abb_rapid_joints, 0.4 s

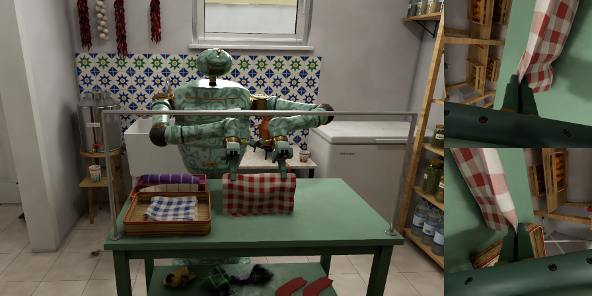R joints 85 0 -81 92 75 -119 32, 551 68 146, 65 0 -76, 76 1 65, 3. L joints 97 61 -94 124 72 -84 7, 543 260 147, 65 2 -76, -76 -2 -65, 2. Torso joints 297. Base. Camera 1607 -30 596, -95 5 -30, 5 100 2
T_ROB_R: MoveAbsJ [84.7,0.5,-80.5,91.5,75.0,-118.9,32.4], vmax, fine, tool0;
T_ROB_R: g_MoveTo 2.6;
T_ROB_L: MoveAbsJ [97.2,60.9,-94.1,124.2,71.5,-83.7,7.1], vmax, fine, tool0;
T_ROB_L: g_MoveTo 2.3;
Set_torso [296.7];
Set_base [0.0,0.0,0.0];

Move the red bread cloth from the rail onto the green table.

T_ROB_R: MoveAbsJ [84.0,0.8,-80.8,90.6,72.8,-115.9,29.3], vmax, fine, tool0;
T_ROB_R: g_MoveTo 3.4;
T_ROB_L: MoveAbsJ [96.4,60.2,-94.4,123.3,70.4,-83.8,8.3], vmax, fine, tool0;
T_ROB_L: g_MoveTo 3.2;
Set_base [0.0,0.1,0.0];
